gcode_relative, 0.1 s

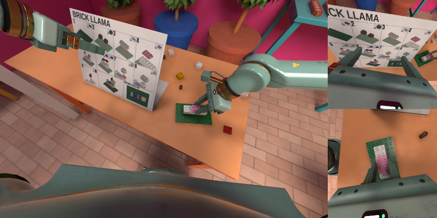R 435 -113 61, 0 42 -91, 100 1 0, 31. L 519 273 251, 61 -35 -71, -50 -86 0, 110. Base. Camera 205 6 452, 47 4 -88, 9 -100 0

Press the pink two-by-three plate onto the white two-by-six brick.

T1 G91 G1 X-0.1 Y0.0 Z-3.0 A0.0 B0.0 C0.0 S0.0
